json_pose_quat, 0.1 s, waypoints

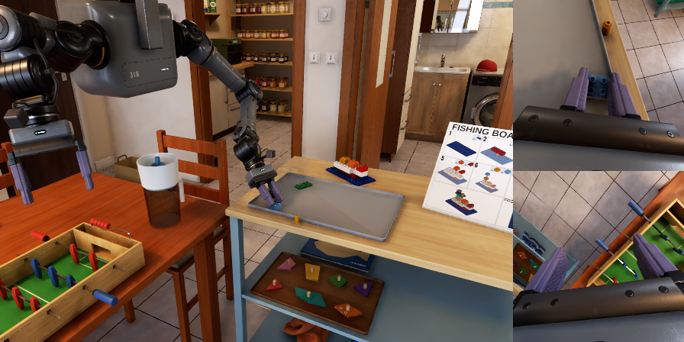R 343 -529 309, 28 -13 -95, -62 -78 -8, 94. L 482 95 35, 68 -27 -68, -37 -93 0, 30. Base. Camera 965 -886 591, -45 81 -38, 88 48 -2
{"right": {"position": [0.343, -0.529, 0.309], "rotation": [0.014, 0.930, -0.333, 0.154], "gripper": 0.094}, "left": {"position": [0.482, 0.095, 0.035], "rotation": [0.076, 0.899, -0.174, 0.395], "gripper": 0.030}, "base": [0.000, 0.000, 0.000]}

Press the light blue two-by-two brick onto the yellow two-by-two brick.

{"right": {"position": [0.343, -0.528, 0.309]}, "left": {"position": [0.485, 0.114, 0.051], "rotation": [0.077, 0.901, -0.178, 0.388], "gripper": 0.000}}
